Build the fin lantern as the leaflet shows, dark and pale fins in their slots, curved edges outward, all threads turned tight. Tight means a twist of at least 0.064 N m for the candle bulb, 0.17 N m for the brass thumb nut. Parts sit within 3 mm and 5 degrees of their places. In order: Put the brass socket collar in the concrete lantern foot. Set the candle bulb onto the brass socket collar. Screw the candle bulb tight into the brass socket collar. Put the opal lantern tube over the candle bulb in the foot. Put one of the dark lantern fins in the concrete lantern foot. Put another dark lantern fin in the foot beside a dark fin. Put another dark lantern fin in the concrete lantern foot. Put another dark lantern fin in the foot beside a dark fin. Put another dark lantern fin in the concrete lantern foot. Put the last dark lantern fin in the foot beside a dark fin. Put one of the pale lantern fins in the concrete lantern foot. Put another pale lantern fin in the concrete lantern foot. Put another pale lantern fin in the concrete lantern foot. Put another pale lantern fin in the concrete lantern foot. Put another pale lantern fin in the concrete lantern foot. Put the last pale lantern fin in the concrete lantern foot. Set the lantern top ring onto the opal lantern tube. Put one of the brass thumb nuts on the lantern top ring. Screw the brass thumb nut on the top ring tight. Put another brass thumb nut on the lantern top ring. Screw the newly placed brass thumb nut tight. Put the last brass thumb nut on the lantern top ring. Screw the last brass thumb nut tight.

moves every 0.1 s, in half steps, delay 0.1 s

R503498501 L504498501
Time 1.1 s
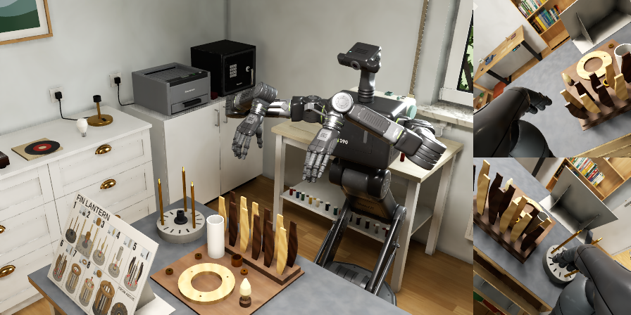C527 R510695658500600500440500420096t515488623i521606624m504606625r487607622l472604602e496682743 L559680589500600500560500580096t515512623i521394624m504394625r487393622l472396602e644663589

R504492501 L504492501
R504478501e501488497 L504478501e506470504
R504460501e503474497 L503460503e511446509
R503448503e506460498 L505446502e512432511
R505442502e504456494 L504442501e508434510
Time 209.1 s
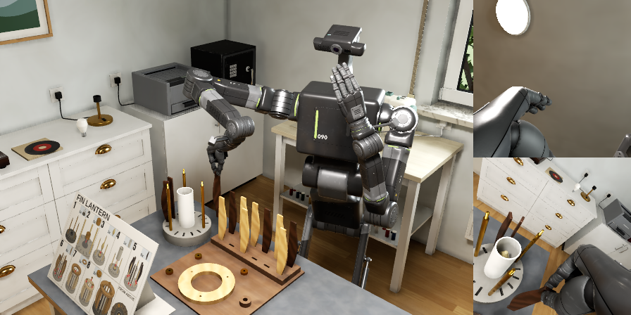C527 R479699625498600500442499581000t515537625i517553626m506545562r490543556l478542551e461635670 L578610608466447578521576561096t515512623i521394624m504394625r487393622l472396602e621727600

R509498514501608497500
R509498514499606498500
R511498513500606500500
R510498516500606500500
R510498516500608500500
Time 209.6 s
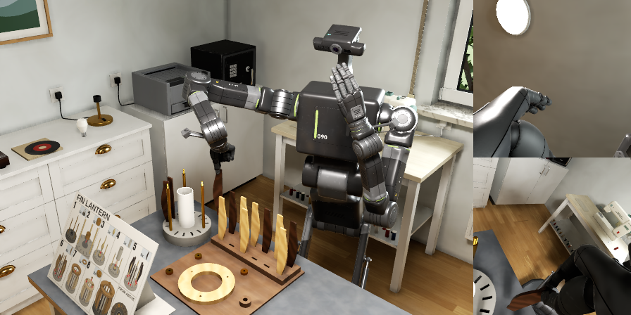C527 R481699628500600501540499592000t515537625i517553626m506545562r490543556l478542551e459640677 L578610608466448578521576561096t515512623i521394624m504394625r487393622l472396602e621727600

R505496520500608500500
R495496523499606498500
R487498530499606498500
R477498538500606500500
R472498541500606500500
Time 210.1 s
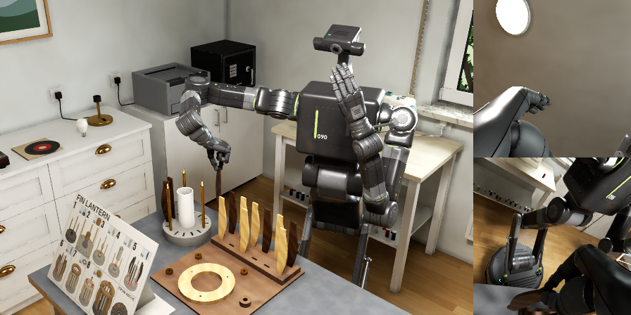C527 R480699633501600501595498530000t515537625i517553626m506545562r490543556l478542551e458649697 L578610608466448578521576561096t515512623i521394624m504394625r487393622l472396602e621727600

R470498542500606500500
R465500533499602498500
R458500519500590500500e545562569
R453502493500566500500e524534534
R452506464500534500500
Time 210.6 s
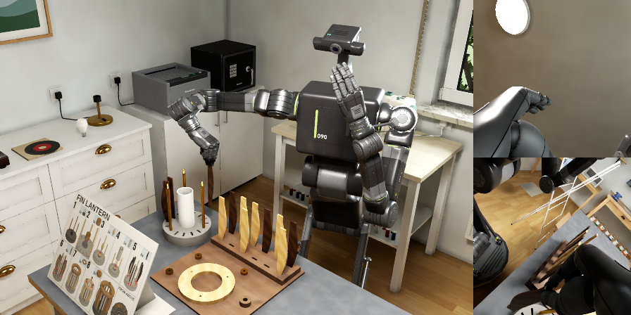C527 R469700642502600499579498439000t515537625i517553626m506545562r490543556l478542551e470670724 L578610608466448578521577561096t515512623i521394624m504394625r487393622l472396602e621727600

R459516455
R476526468
R491526486
hold
hold
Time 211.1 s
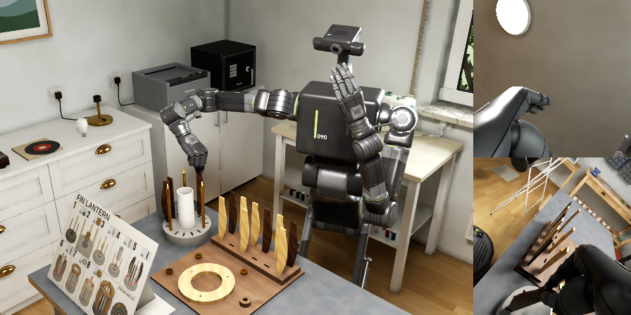C527 R462704635502600499574497432000t515537625i517553626m506545562r490543556l478542551e467666720 L578610608466448578521576561096t515512623i521394624m504394625r487393622l472396602e621727600

hold
hold
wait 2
R503498497
hold
R503500497
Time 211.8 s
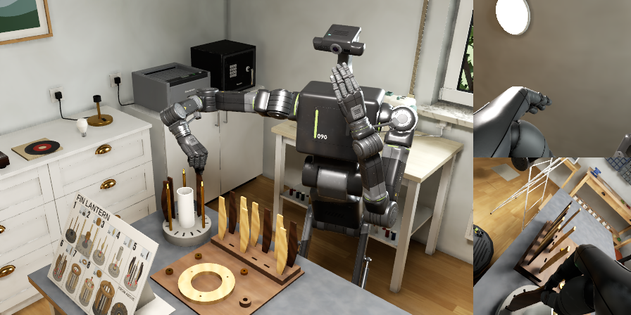C527 R462705635502600498574497432000t515537625i517553626m506545562r490543556l478542551e467666720 L578610608466448578521576561096t515512623i521394624m504394625r487393622l472396602e621727600

hold
hold
hold
R503500501500506500500
R503502501500508500500
R503502501500506500500
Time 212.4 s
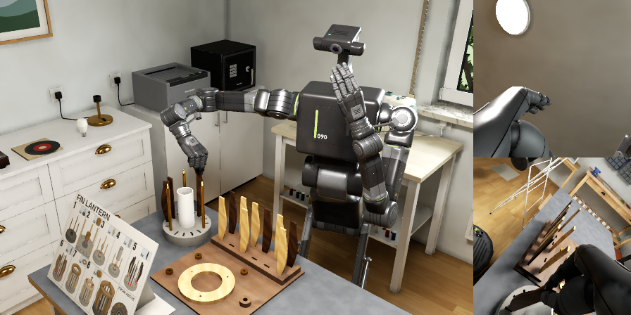C527 R462705635502600498573497432000t515537625i517553626m506545562r490543556l478542551e467666721 L578610608466448578521576561096t515512623i521394624m504394625r487393622l472396602e621727600

hold
R502498499
hold
hold
R502500499
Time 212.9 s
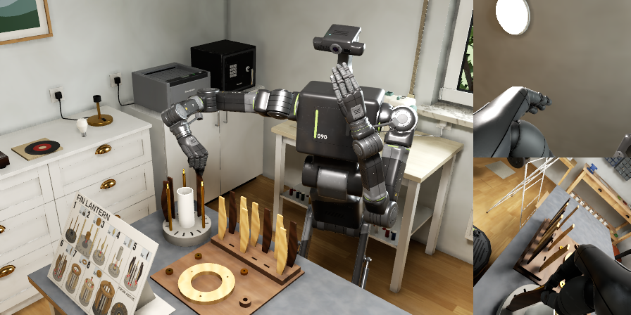C527 R462706635502600498571497430000t515537625i517553626m506545562r490543556l478542551e467667722 L578610608466448578521576561096t515512623i521394624m504394625r487393622l472396602e621727600

R499502498
R499506498
R501506497
hold
hold
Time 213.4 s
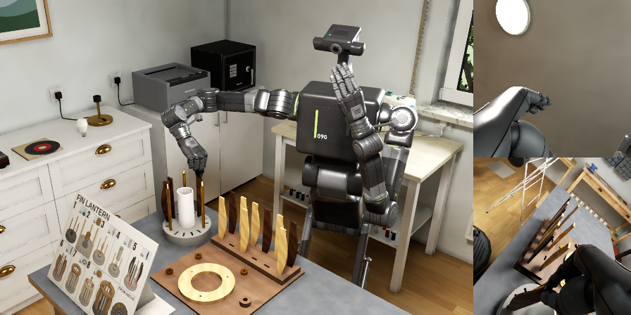C527 R462707635502600498571497430000t515537625i517553626m506545562r490543556l478542551e467667722 L578610608466448578521576561096t515512623i521394624m504394625r487393622l472396602e621727600

hold
R502506499
R499512498
R499514498
R501512497
R501508497
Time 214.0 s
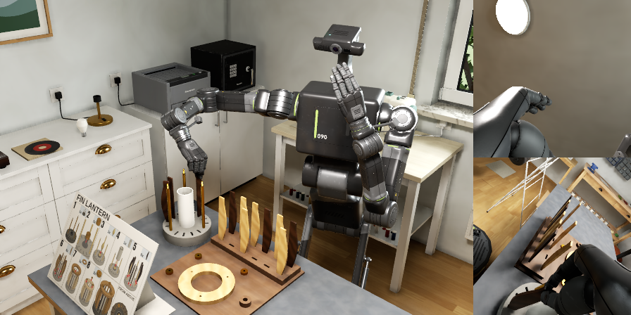C527 R462709635502600498571497430000t515537625i517553626m506545562r490543556l478542551e467667722 L578610608466448578521576561096t515512623i521394624m504394625r487393622l472396602e621727600

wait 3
Rt502510496i501491497
Rt501504499i501497499
Rt500499500i500501500
Rt500499500i500501500
Rt500498500i499502500
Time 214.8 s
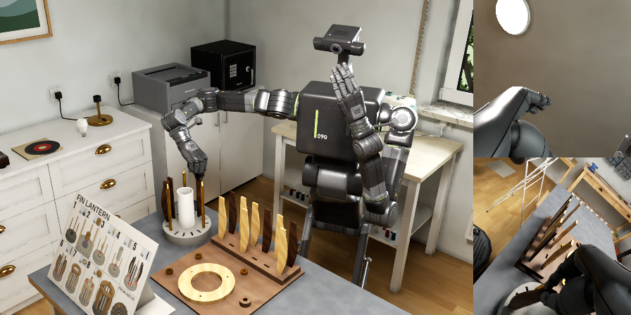C527 R462710635502600498571497430000t515536625i517555626m506545562r490543556l478542551e467667722 L578610608466448578521576561096t515512623i521394624m504394625r487393622l472396602e621727600

Rt501498500i500502500
Rt500495500i499507500m500500502r500499501l500499501
Ri499507499r500499502
Rt499498499i499505499m500499507r500498506l501498505
Rt500501499m500497506r500499504l501499504
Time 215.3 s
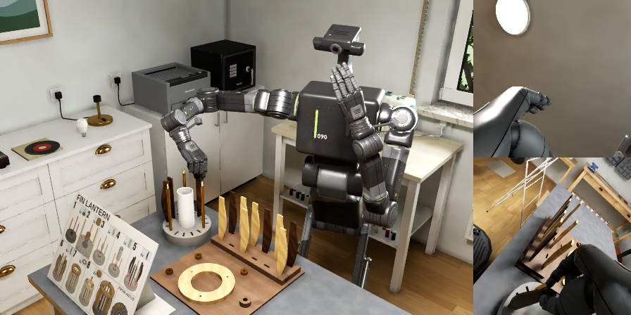C527 R462710635502600498571497430006t515531625i516561626m506545564r490542557l478541552e467667722 L578610608466448578521576561096t515512623i521394624m504394625r487393622l472396602e621727600

Ri500500501m500499507r500497504l501498504
Rt500501500i500499500m500500505r500499505l500500504
R500498500l500500504
Rm500500502
Rm500500502
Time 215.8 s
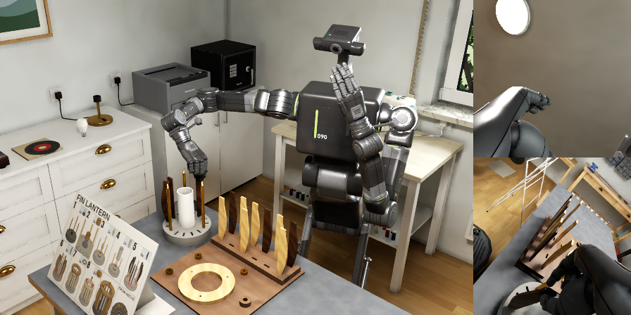C527 R461710635502600498571497430004t515533624i516561625m506543573r490540565l479539559e467667722 L578610608466448578521576561096t515512623i521394624m504394625r487393622l472396602e621727600

Rm500500501r500500501
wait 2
R502468499
R503438497503498501500
R517424488503480501500
R536434475503458503500t500499500i500501500
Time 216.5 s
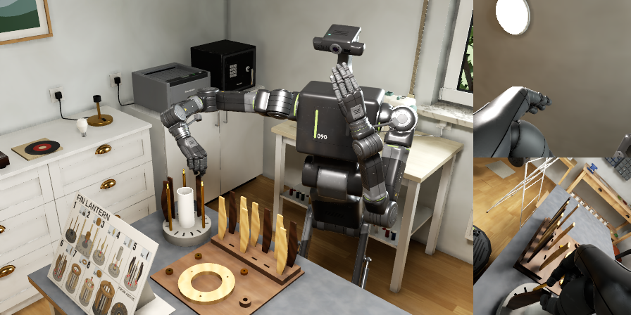C527 R461705635502600499571498430004t515533624i516561625m506543574r490540566l479539559e467666721 L578610608466448578521576561096t515512623i521394624m504394625r487393622l472396602e621727600

R555460462501430504500
R568488451502412506500t500498500i500502500
R575502447502402506500e469426390
R577502448502402506500e478424381
R576504451500402506500t500499500
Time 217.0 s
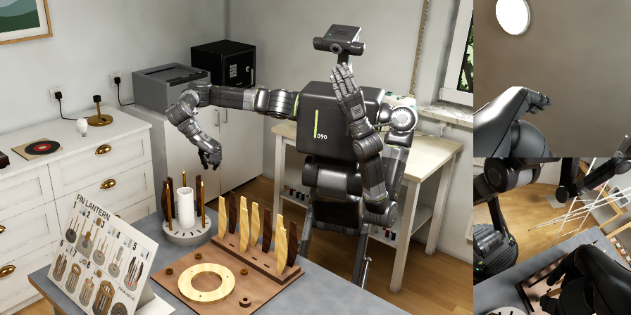C527 R475697626498600500599502484006t515531624i516562625m506543574r490540566l479539559e459652701 L578610608466448578521576561096t515512623i521394624m504394625r487393622l472396602e621727600

R575512453499402504500i499501500
R567526456498406505500
R559538463497414503500
R540546476497442503500i500501500
R521542488498470501500e506502462
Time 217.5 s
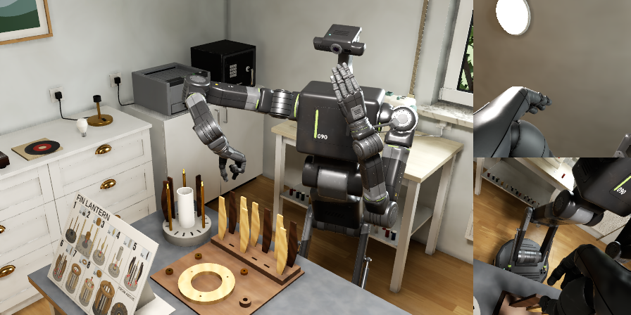C527 R493703614494600495574507567008t515530624i515563625m506543574r490540566l479539559e460641667 L578610608466447578521576561096t515512623i521394624m504394625r487393622l472396602e621727600

R508526497e502498489
Re501498497
R503498501
hold
hold
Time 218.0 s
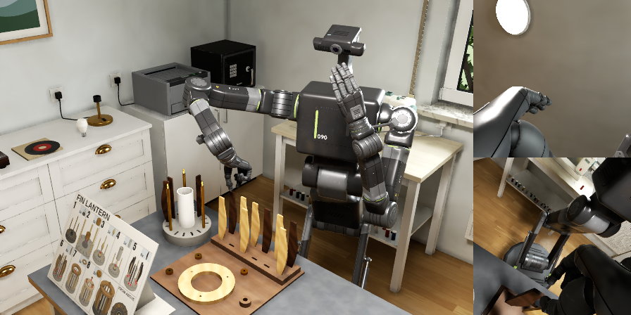C527 R494708613495600494569508572008t515530624i515563625m506543574r490540566l479539559e460641665 L578610608466448578522576561096t515512623i521394624m504394625r487393622l472396602e621727600

R503498501
hold
R501498504
hold
hold
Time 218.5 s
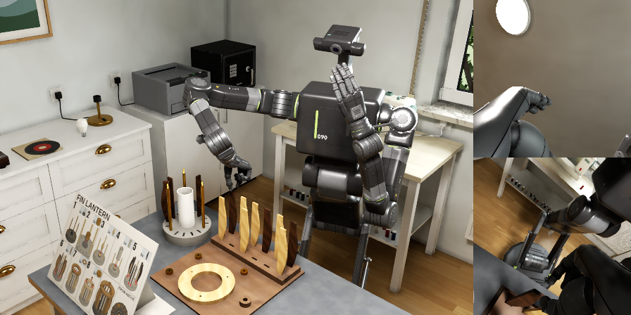C527 R494708613495600494569508572008t515530624i515563625m506543574r490540566l479539559e460641665 L578610608466448578521576561096t515512623i521394624m504394625r487393622l472396602e621727600

hold
R498510494503500497500
R494524487508500493500
R494530489506500494500
R498526494
R502516499
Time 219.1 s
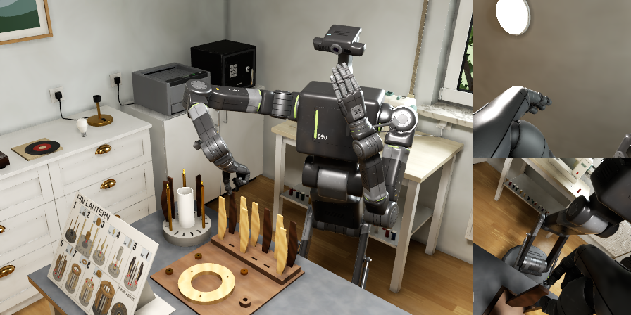C527 R493712612498600498569503572008t515530624i515563625m506543574r490540566l479539559e460643662 L578610608466447578521576561096t515512623i521394624m504394625r487393622l472396602e621727600

hold
R503498503500500500500
Rt500503500i500498500
Rt500505500i500496500
hold
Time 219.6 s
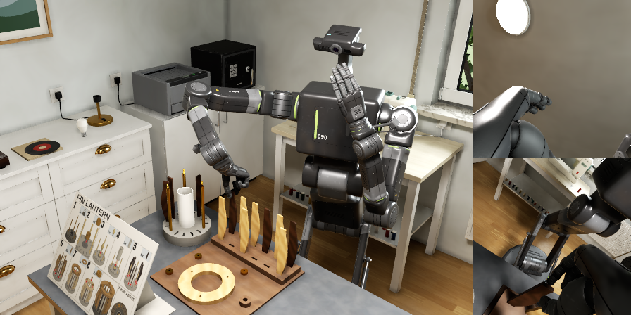C527 R493714612498600498569503572007t515531624i515563625m506543574r490540566l479539559e460644662 L578610608466448578521576561096t515512623i521394624m504394625r487393622l472396602e621727600

Rt500505500i500496500
Rt500504500i500496500
Rt500504500i500496500
Rt500504500i501495500
Rt500505500i501495500
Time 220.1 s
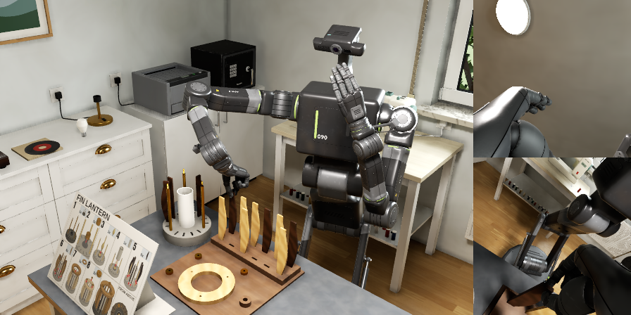C527 R493714612498600498569503572000t515537624i516557626m506543574r490540566l479539559e460644662 L578610608466448578521576561096t515512623i521394624m504394625r487393622l472396602e621727600

Rt501504499i501496499
Rt501508497i501492497m500500497r500500498l500500498
R502496499t501510496i501490496r500500497l501500497
R503480501m500500497
R504464501t501512496i502489496m500500497r500500497l501501497
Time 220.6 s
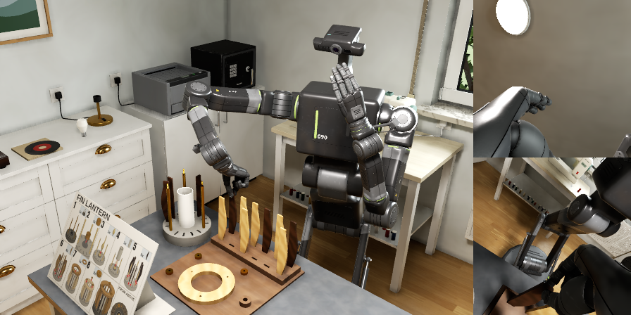C527 R493714612498600498569503572000t515539624i516555626m506543572r490540564l479539557e460643662 L578610608466448578521576561096t515512623i521394624m504394625r487393622l472396602e621727600

R504458501m500500497r500500497
R504462501m500500497l500500498
R503476501m500500497r500500497l500500498
hold
Rm500500497r500501497l500501498
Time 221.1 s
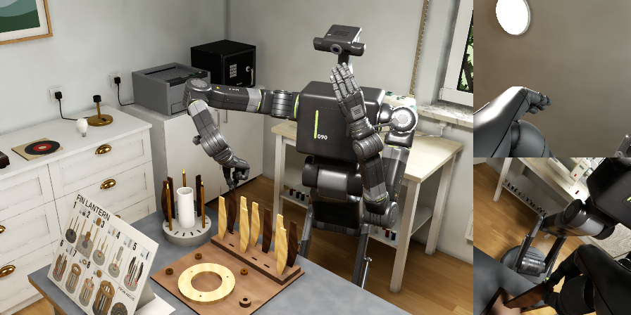C527 R493706612498600498569503572000t515539624i516555626m506544568r490540560l479540554e460641663 L578610608466448578521576561096t515512623i521394624m504394625r487393622l472396602e621727600

hold
Rm500500497l500501498
R492492513m500501498r499501498
R471480533
R456472557500492500500
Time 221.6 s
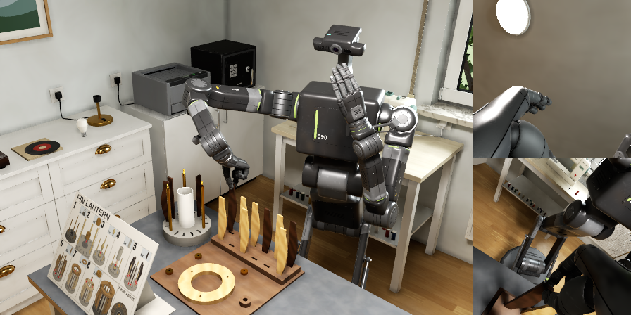C527 R492705613498600498569503572000t515539624i516555626m506544564r490541557l478541551e460641667 L578610607466447578521576561096t515512623i521394624m504394625r487393622l472396602e621727600

R452472576502476499500m500501499r500502499
R460478575502450499500e495500548
R473484556504420501500e500492517
R484490539506400500500e502490493
R489492529507392502500e505482490
